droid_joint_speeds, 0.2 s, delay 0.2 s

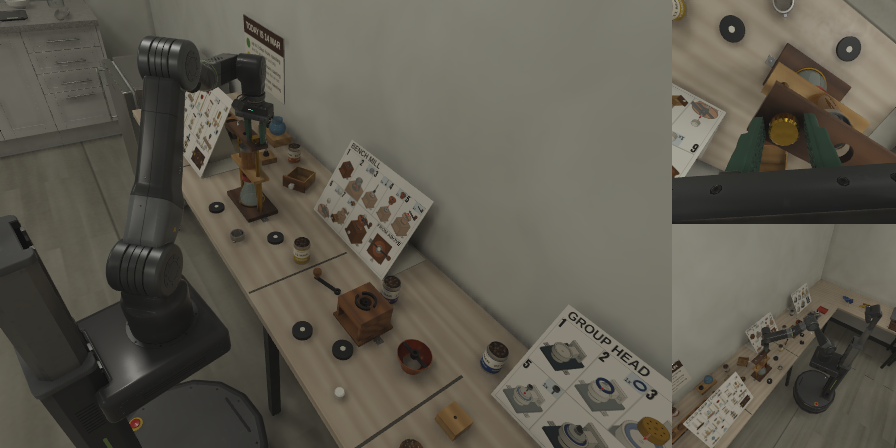R joints -39 43 58 0 79 -169, 565 333 316, -1 0 -100, -48 88 0, 36. Torso joints 530. Base. Camera -97 -709 982, 55 54 -64, 74 -67 7

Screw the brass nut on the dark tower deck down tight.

[0.00, 0.00, 0.00, 0.00, 0.00, 0.00, 0.97, 0.000, 0.000, 0.000, 0.00]
